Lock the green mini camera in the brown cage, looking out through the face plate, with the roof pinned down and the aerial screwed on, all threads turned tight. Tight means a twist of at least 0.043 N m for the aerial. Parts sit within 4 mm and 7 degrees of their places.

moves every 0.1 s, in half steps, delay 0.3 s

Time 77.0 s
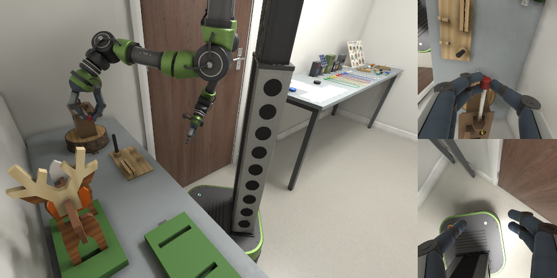C531 R482665523468595498516507598069t500456645i512543646m488543646e524532520 L405583416487599489428483433009t500512644i512485646m488486646e508532415

L461498550
L464498544
L473498533
L483498523
L490498513
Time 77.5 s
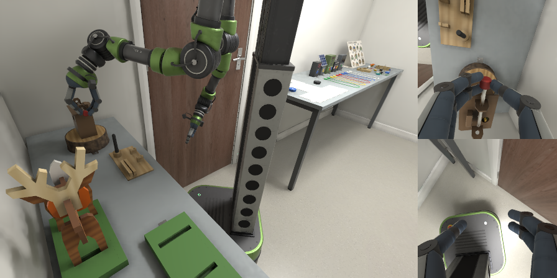C531 R482665523468595498516507598069t500456645i512543646m488543646e524532520 L397583426487598488428483433009t500512644i512485646m488486646e500532418

hold
hold
hold
Lt500484493i500517493m500513495
Lt500495498i500506498m500505498
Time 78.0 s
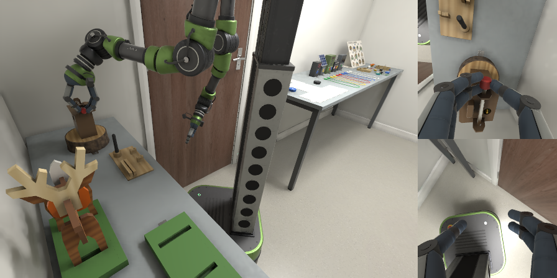C531 R482665523468595498516507598069t500456645i512543646m488543646e524532520 L393583430487599488428483433009t500512644i512485646m488486646e494531420

Lt500501500i500499500m500499500
Lt500502500i500498500m500498500
Lt500502500i500497500m500497500
Lt500503500i500497500m500495500
Lt500510500i500492499m500489500
Lt500510501i500492500m500489501
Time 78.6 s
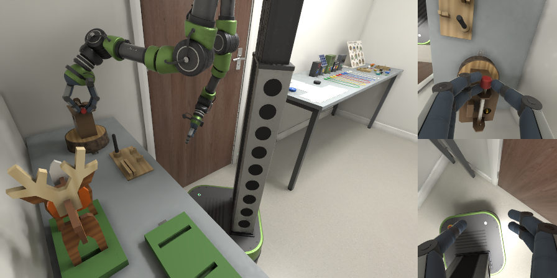C531 R482665523468595498516507598069t500456645i512543646m488543646e524532520 L393583430487599489428483433014t500515644i512482647m488485646e494531420

Li500496501
Li500499501m500498501
L503498500i500501500m500501500
L509496498
L513496494
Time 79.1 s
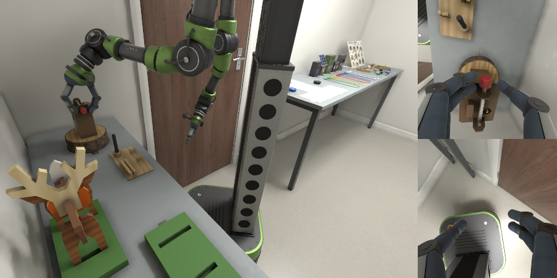C531 R482665523468595498516507598069t500456645i512543646m488543646e524532520 L393583430487599489428483433034t500526645i512474647m488474647e494531420

L518498487505504493500
L523502480512506487500
L528500484516510481500
L532498494517510480500
L526496509
L517496520
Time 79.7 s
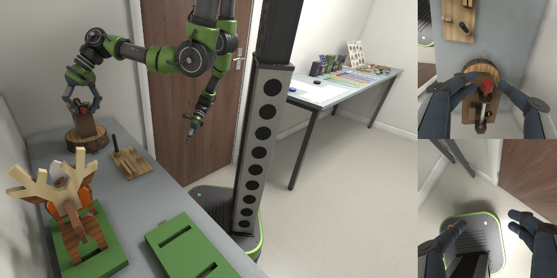C531 R482665523468595498516507598069t500456645i512543646m488543646e524532520 L396582429490599492426487434034t500526645i512475647m488475647e496531419

L504498526
L494498524502500499500
L489500518
L489500515
hold
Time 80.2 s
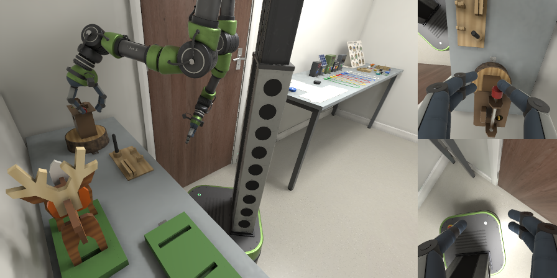C531 R482665523468595498516507598069t500456645i512543646m488543646e524532520 L400582431499600499423499436034t500526645i512475647m488475647e497531418

hold
hold
L505478496t500505500i500496500m500496500
L511462491500500503500t500511500i500491500m500492500
L527470479502496514500t500511500i500492500
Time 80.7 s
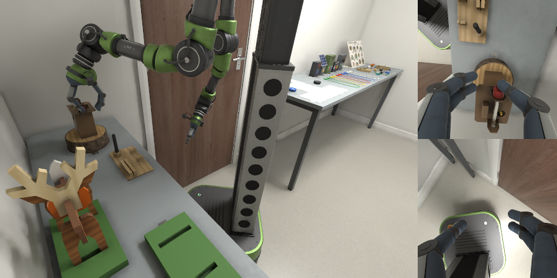C531 R482665523468595498516507598069t500456645i512543646m488543646e524532520 L398582434500600500423500436034t500526645i512475647m488475647e495531419

L549496468502490524500t500505500
L565530459505480524500
L574552454507474518500t500499500
L571562457506476495500t500499500
L564562461502482475500t500499500
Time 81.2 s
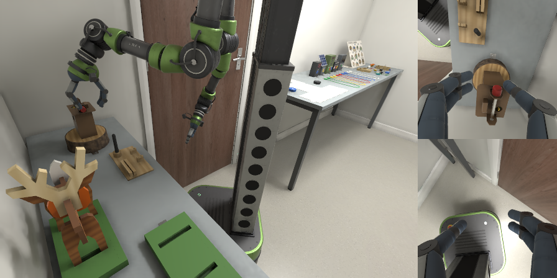C531 R482665523468595498516507598069t500456645i512543646m488543646e524532520 L402578431493600501425495434052t500536645i512467647m488467647e502532417

L547550472498490467500
L533536480498496473500
L518520490498500483500
L510508494
hold
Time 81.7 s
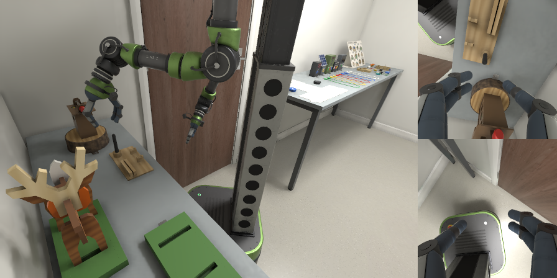C531 R482665522468595498516507598069t500456645i512543646m488543646e524532520 L417591422497600502436500423051t500535645i512467647m488467647e513532413

hold
hold
L503516500t500496500i500504500m500504500
L504532502500502500500t500495500i500505500m500505500
L504542502t500495500i500505500m500505500
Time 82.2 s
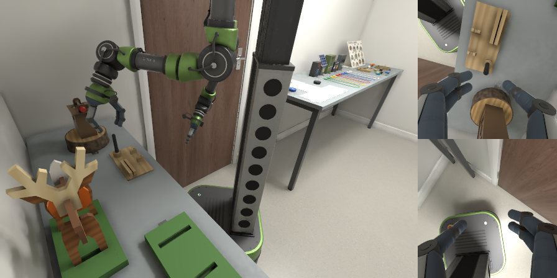C531 R482665523468595498516507598069t500456645i512543646m488543646e524532520 L419593420505600501436504423051t500535645i512467647m488467647e512532414

L504540502t500495500i500505500m500505500
L504536502t500495500i500505500m500505500
L506532500t500495500i500505500m500505500
L503522500t500495500i500505500m500505500
Lt500495500i500505500m500505500
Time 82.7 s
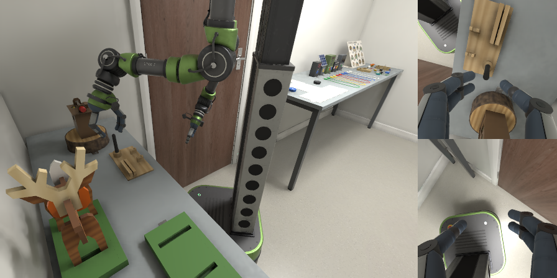C531 R482665523468595498516507598069t500456645i512543646m488543646e524532520 L420600420505600501435504424039t500529646i512473647m488473647e511532414

Lt500495500i500505500m500505500
Lt500495500i500505500m500505500
Lt500495500i500505500m500505500
Lt500495500i500505500m500505500
Lt500495500i500505500m500505500
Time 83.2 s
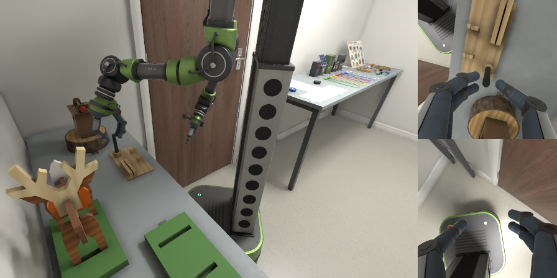C531 R482665523468595498516507598069t500456645i512543646m488543646e524532520 L420604421505600501435504424024t500521645i512480647m488480647e511532414

Lt500495500i500505500m500506500
Lt500495500i500505500m500506500
Lt500495500i500505500m500506500
Lt500499500i500501500m500506500
Lt500499499i500502499m500503499
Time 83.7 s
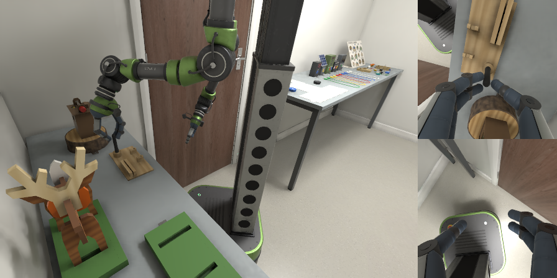C531 R482665523468595498516507598069t500456645i512543646m488543646e524532520 L420604421505600501435504424010t500514646i512487647m488487647e511532414

Lt500494497i500506497m500503498
Lt500489495i500509496m500505496
Lt500487494i500512495m500507496
hold
Lt500490496i500513495m500503499
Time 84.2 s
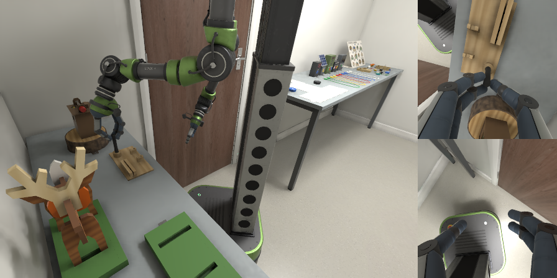C531 R482665523468595498516507598069t500456645i512543646m488543646e524532520 L420604421505600501435504424002t500511645i512488647m488495645e511532414

L502494499
L502476499
L500454500500500503500
L486432499500498518500
L472416498496496535500
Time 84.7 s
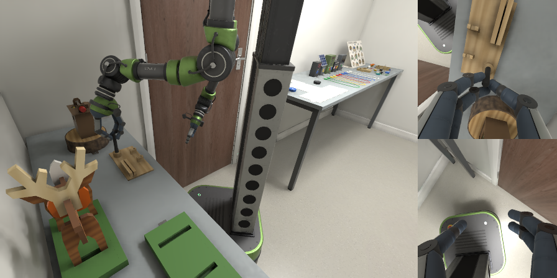C531 R482665523468595498516507598069t500456645i512543646m488543646e524532520 L420604421505600501435504424000t500509644i512488647m488499643e511532414

L458406497494494548500
L451398498493490551500
L445396500495486546500
L440398504497484539500
L434400512499482530500
